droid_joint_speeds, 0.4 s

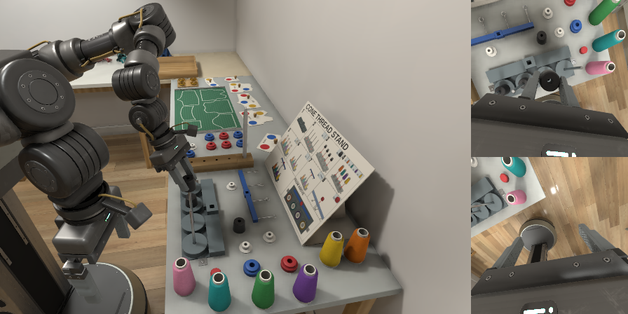R joints 125 39 -113 115 -78 25 163, 474 -280 267, 0 0 -100, 0 -100 0, 110. L joints 110 8 -110 109 -65 -11 -7, 541 29 183, 40 -12 -91, -30 -95 0, 38. Torso joints 699. Base. Camera 694 -550 675, -3 82 -57, 100 4 1

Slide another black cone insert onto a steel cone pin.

[0.00, 0.00, 0.00, 0.00, 0.00, 0.00, 0.00, 0.00, -0.06, -0.01, -0.03, 0.00, 0.02, -0.07, 0.00, 0.99, 0.000, 0.000, 0.000, 0.000]
